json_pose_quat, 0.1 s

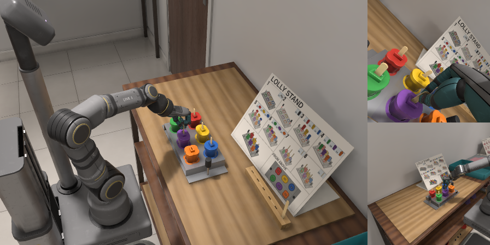R 377 153 142, 11 -1 -99, 99 -12 11, 0, tips 13 35 104, 14 46 105, 6 37 56. Base. Camera 49 -765 1046, 25 70 -67, 94 -34 0
{"arm": {"position": [0.377, 0.153, 0.142], "rotation": [0.039, 0.748, 0.662, 0.036], "gripper": 0.000, "thumb": [0.013, 0.035, 0.104], "index": [0.014, 0.046, 0.105], "middle": [0.006, 0.037, 0.056]}, "base": [0.000, 0.000, 0.000]}

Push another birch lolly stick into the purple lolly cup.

{"arm": {"position": [0.377, 0.153, 0.132], "thumb": [0.014, 0.040, 0.103], "index": [0.015, 0.040, 0.103]}}
